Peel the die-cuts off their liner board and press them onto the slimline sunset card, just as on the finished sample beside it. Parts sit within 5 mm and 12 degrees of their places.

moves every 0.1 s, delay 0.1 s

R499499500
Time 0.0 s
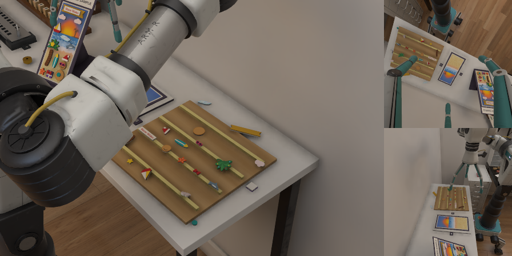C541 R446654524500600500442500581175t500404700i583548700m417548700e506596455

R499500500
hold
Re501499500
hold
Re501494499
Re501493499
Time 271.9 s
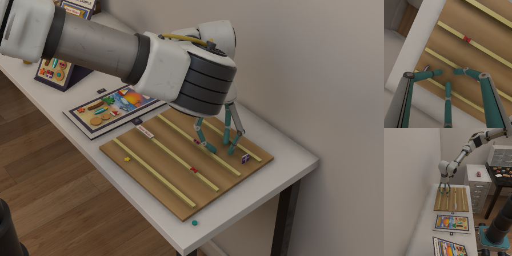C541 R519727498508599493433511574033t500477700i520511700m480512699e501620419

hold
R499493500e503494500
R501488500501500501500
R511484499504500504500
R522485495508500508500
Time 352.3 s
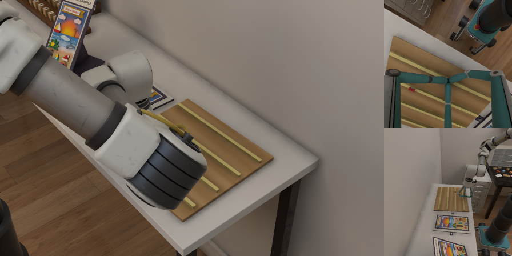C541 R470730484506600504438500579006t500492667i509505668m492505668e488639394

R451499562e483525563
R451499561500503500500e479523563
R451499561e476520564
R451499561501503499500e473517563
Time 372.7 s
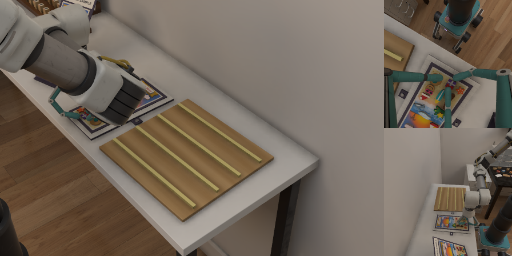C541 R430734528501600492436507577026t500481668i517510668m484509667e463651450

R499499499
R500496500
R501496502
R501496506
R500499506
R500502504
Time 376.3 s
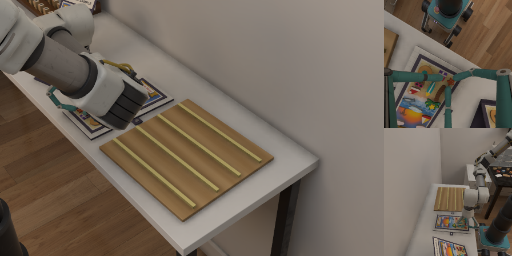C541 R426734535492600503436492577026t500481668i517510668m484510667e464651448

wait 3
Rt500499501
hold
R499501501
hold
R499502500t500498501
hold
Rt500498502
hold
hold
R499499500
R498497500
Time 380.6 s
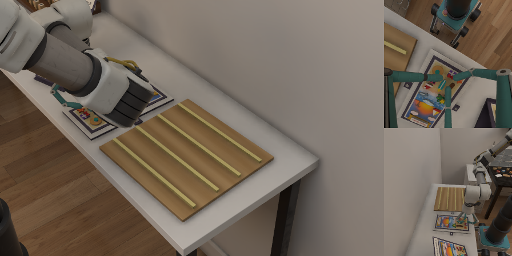C541 R432726532500600500436500577026t500481667i517510668m484510667e468649447

R518442503
R520436503e523476506
R520434503e525472508
R520437503e530462510
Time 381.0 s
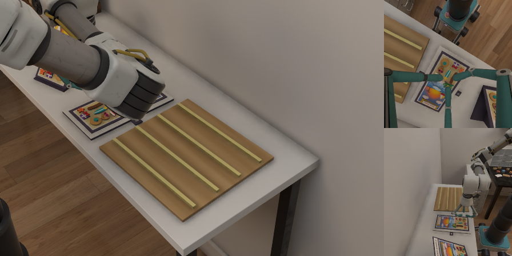C541 R438708532500600501436500577026t500481667i517510668m484510667e475642449

R516449503e527464510
R511462502e523467508
R505478501e514478505
hold
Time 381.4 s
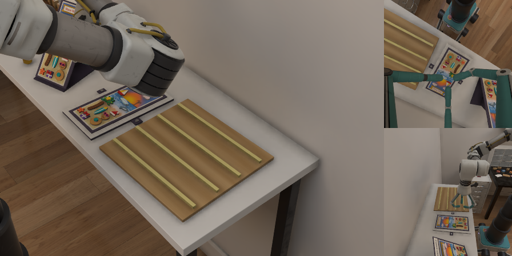C541 R443693533500600500436500577026t500481667i517510668m484510667e483632451

hold
hold
hold
hold
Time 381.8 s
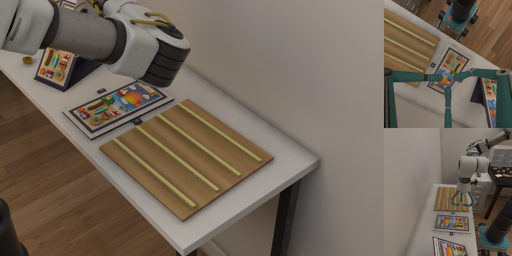C541 R444691533500600500436500577026t500481667i517510668m484510667e483630451

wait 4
Rt500497504i502501504m497501504
Rt500480519i516509519m484509519
Rt500453531i540523531m460523531
Rt500436526i550529527m450529527
Rt500448512i543525513m457525513
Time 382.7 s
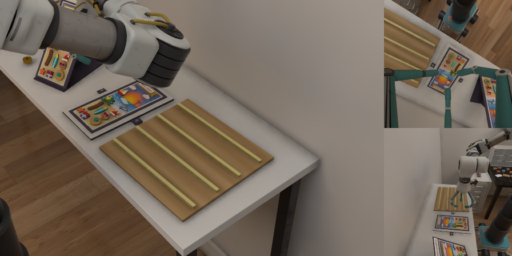C541 R444691533500600500436500577093t500445695i545526695m455526694e483630451

Rt500473501i528516501m471517501
Rt500490499m486508499
hold
hold
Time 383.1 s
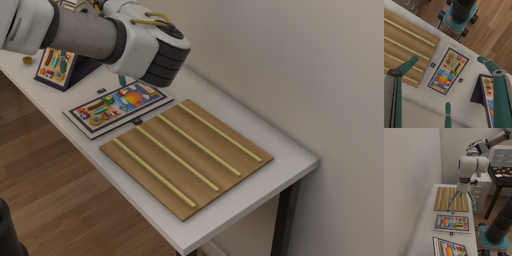C541 R444691533500600500436500577175t500405700i582548700m417548700e483630451

R498503502500498499500
R497510504501494497500
R496522509502488495500
R494534513503482492500
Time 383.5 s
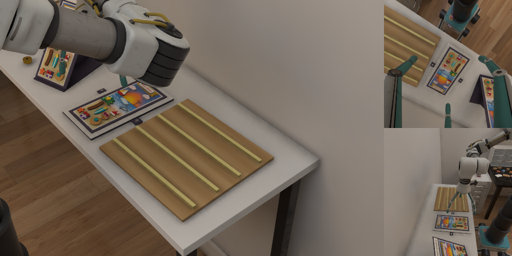C541 R444694534502600501432501573175t500404700i583548700m417548700e483631452

R493542516504477491500
R492546517505475490500
R493547517505474490500
R493546516505475490500
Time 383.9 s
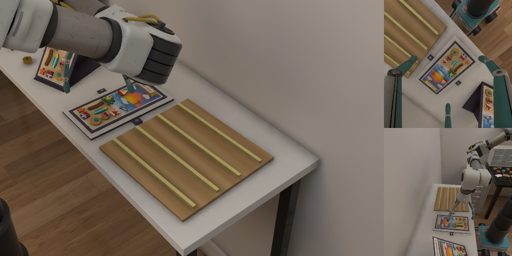C541 R442708540511599507416506554175t500404700i583548700m417548700e479633455

R495537513504480492500
R496527509504485494500
R497515505
hold
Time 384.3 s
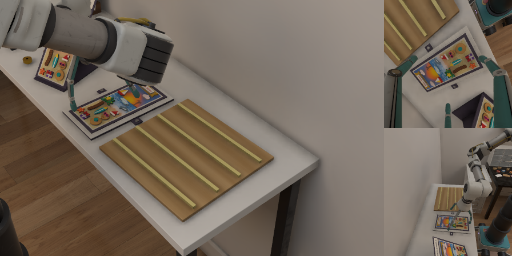C541 R442718544517598514408511537175t500404700i583548700m417548700e476635457

hold
R499500501500499499500
hold
hold
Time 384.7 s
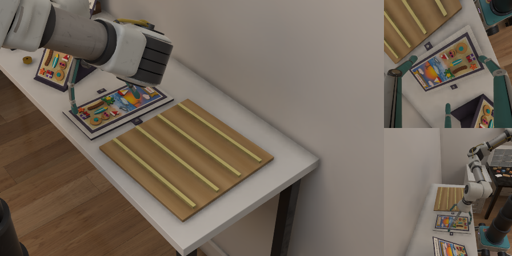C541 R442719544517597514407511536175t500404700i583548700m417548700e476635457

R500504501
R501509501
R501511501
R500510501
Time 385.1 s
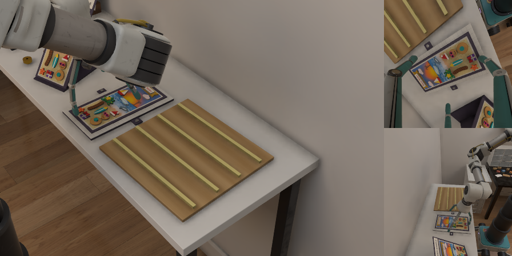C541 R442721545518597514407512536175t500404700i583548700m417548700e475635457

R500507501
hold
R501502500
R501501501
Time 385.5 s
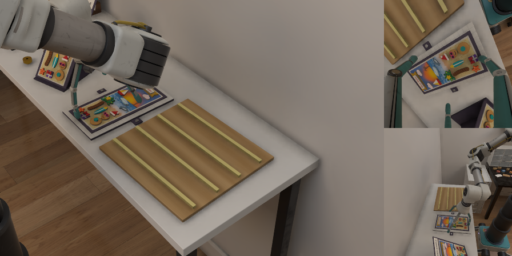C541 R442723545518597514407511536175t500404700i583548700m417548700e475636457

R502500501
hold
R501499501
R501499500
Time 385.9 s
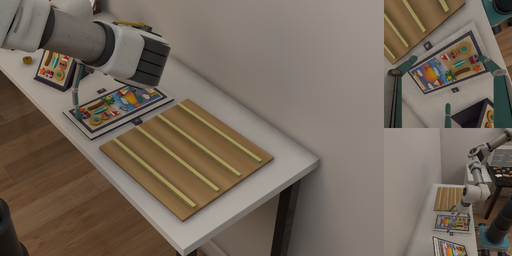C541 R443723545518597514407511536175t500404700i583548700m417548700e475636457

hold
hold
R497498500
R496497500
R494493500
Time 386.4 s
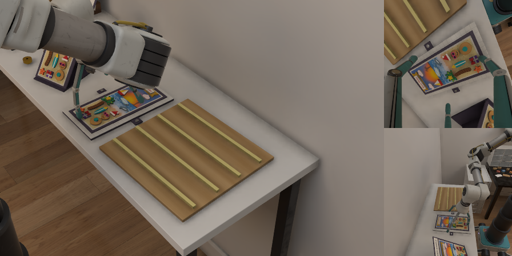C541 R444723545518597514407511536175t500404700i583548700m417548700e475636456

R494489499
hold
hold
R498497500
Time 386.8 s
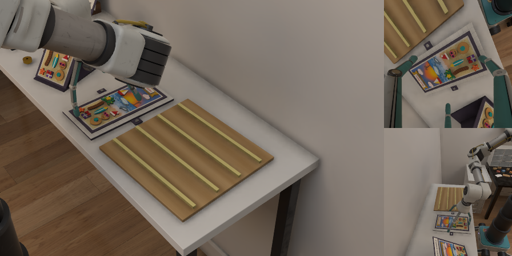C541 R442721545518597514407511536175t500404700i583548700m417548700e476635457

hold
hold
hold
R503499502
R508499504
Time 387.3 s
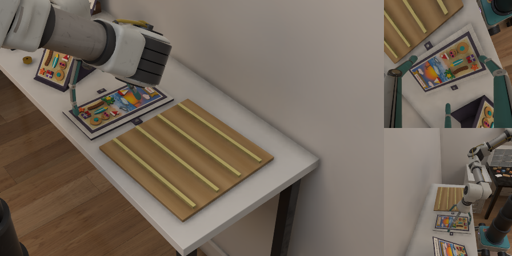C541 R442720545518597514407511536175t500404700i583548700m417548700e476635457

R511499505
R511500505
R507502503
R503505502
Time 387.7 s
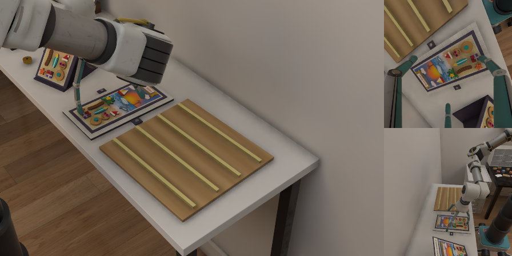C541 R446720546517597514407511536175t500404700i583548700m417548700e476634457

R500505501
R499504500
R499502500
R499502500
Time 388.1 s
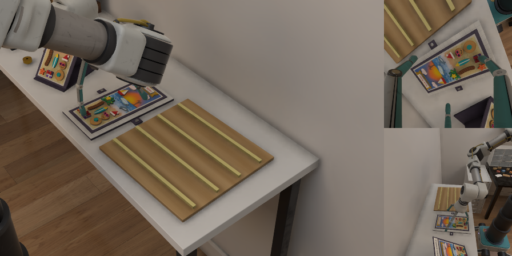C541 R446722546517597514407511536175t500404700i583548700m417548700e476635457

hold
hold
hold
R499501500
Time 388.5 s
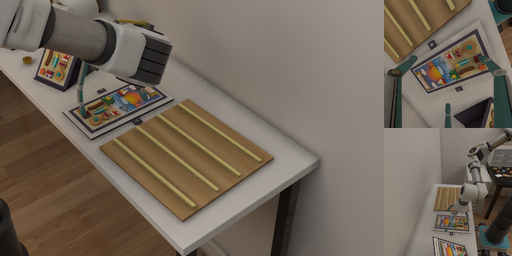C541 R446722546517598514407511536175t500404700i583548700m417548700e476635457

hold
R499502500
Ri501500500
hold
R499502500
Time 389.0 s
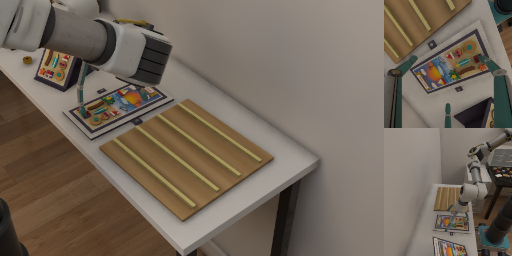C541 R446723546517598514407511536175t500404700i583548699m417548700e476635457

hold
hold
R498499500
R497496499
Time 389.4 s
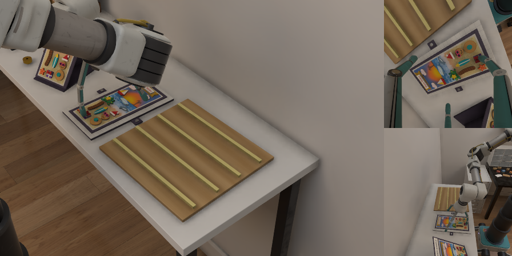C541 R446723546516598514407511536175t500404700i584548700m417548700e476635457

R491495498e501498501
R486496497
R487499497
R491502498i499500500
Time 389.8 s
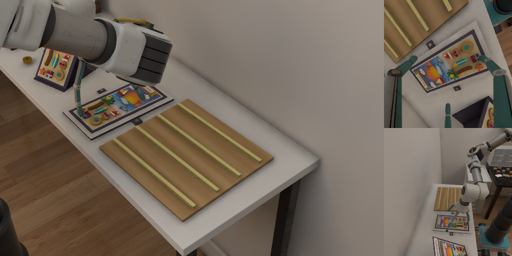C541 R443722546517597514407511536175t500404700i584548700m417548700e475635457

R496504499
hold
R500502501
R501500501
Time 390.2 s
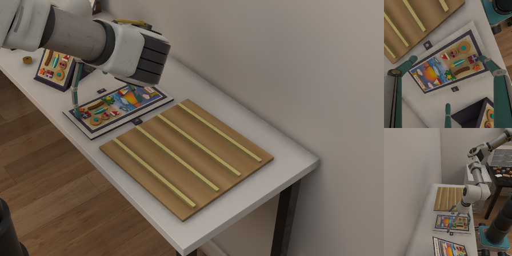C541 R443723545518597514407511536175t500404700i583548700m417548700e475635457

R502500501
R502499501
hold
hold
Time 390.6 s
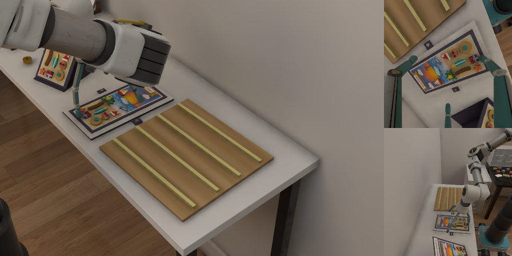C541 R444723546517597514407511536175t500404700i583548699m417548700e475635457

R498498500
R497497500
R496493499
R495489499
R496490500
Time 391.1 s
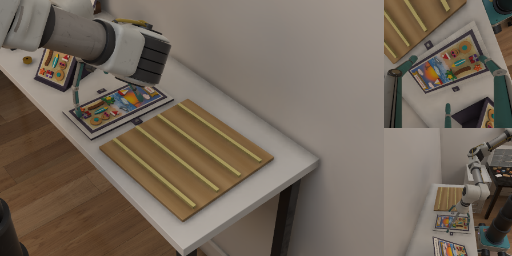C541 R443722546517597514407511536175t500404700i583548699m417548700e475635457

hold
hold
hold
hold
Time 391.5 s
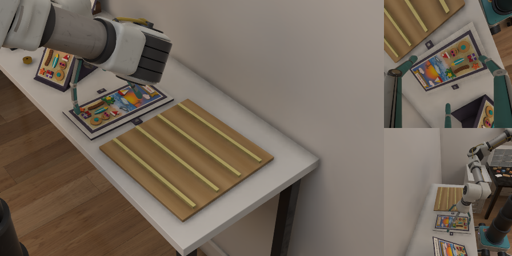C541 R443720546518597514407511536175t500404700i583548699m417548700e476634457

R499498500
R499497500
R499495501
R501495504
R507495512
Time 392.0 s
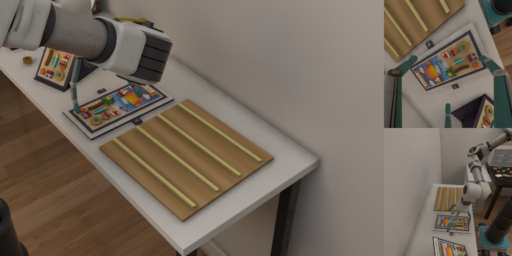C541 R443719546518597514407511536175t500404700i583548699m417548700e476634458

R512498520
R511502518
R506507512
R501508505
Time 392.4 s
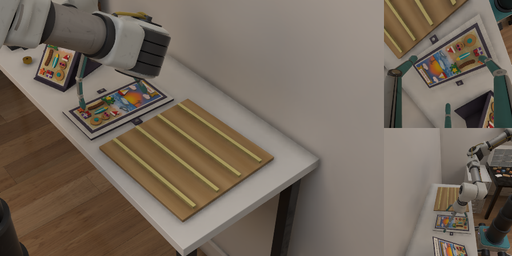C541 R446720551517597514407511536175t500404700i583548699m417548700e475633460

R499507501
R500504499
R501502498
R502500497
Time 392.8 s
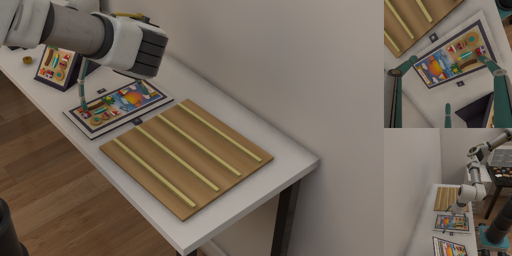C541 R447722551517597514407511536175t500404700i583548699m417548700e474634460

R501500497
R501499497
hold
hold
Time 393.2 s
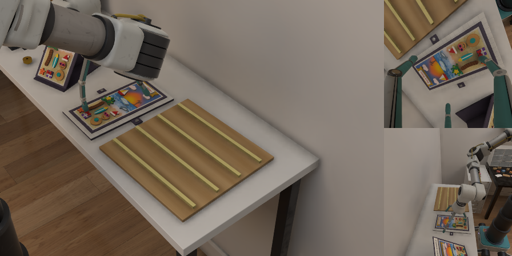C541 R447722550517597514407511536175t500404700i583549699m417548700e475634459

R499499500i501499500
hold
hold
hold
R498498501
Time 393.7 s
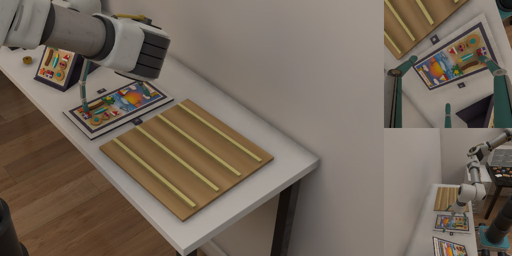C541 R447722550518597514407511536175t500404700i584548699m417548700e475634459

R498496501
R497494498
R497492493
R497495488
R498498486
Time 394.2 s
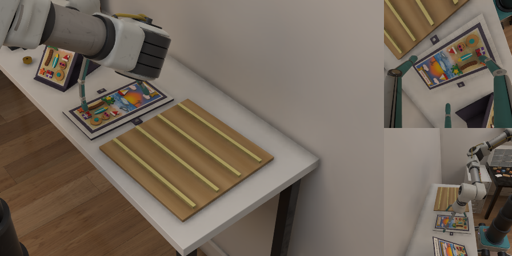C541 R447720549518597514407511536175t500404700i584548699m417548700e476633458

R498503489
R499505494
R498505498
R498505500
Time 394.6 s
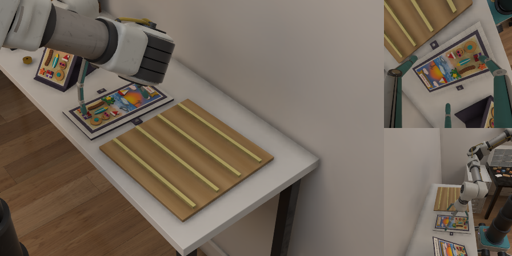C541 R447721546518597514407511536175t500404700i584548699m417548700e477634456

R498504500
hold
R499501500
R499501500
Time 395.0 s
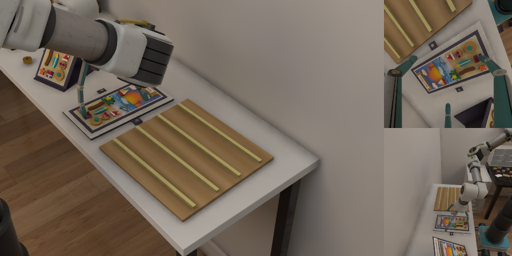C541 R447722546517597514407511536175t500404700i584548699m417548700e476635456

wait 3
R499501500
hold
R499502500
hold
